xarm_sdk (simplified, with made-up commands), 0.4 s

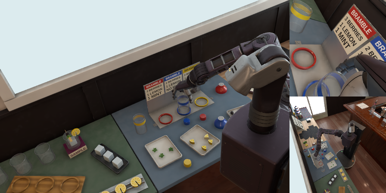R 541 -223 83, 0 0 -100, 96 29 0, 72, tips 13 -3 105, 20 82 106, 5 82 106, -9 34 54, -18 34 49. Base. Camera -163 480 966, 63 -44 -64, -66 -74 -14
arm.set_servo_cartesian([541.0, -223.5, 83.0, 179.9, 0.1, 106.6])
arm.set_gripper_position(764)
arm.move_thumb(13.0, -3.1, 104.8)
arm.move_index(20.0, 82.0, 105.5)
arm.move_middle(5.3, 82.0, 105.6)
arm.move_ring(-8.6, 33.9, 53.6)
arm.move_little(-18.4, 33.9, 48.8)
base.move(0.0, 0.0, 0.0)

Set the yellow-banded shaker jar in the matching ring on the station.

arm.set_servo_cartesian([542.4, -219.6, 111.0, 180.0, 0.0, 106.1])
arm.set_gripper_position(768)
arm.move_thumb(12.9, -3.1, 104.8)
arm.move_index(20.0, 82.2, 105.3)
arm.move_middle(5.2, 82.3, 105.4)
arm.move_ring(-8.6, 33.9, 55.2)
arm.move_little(-18.2, 34.0, 49.1)
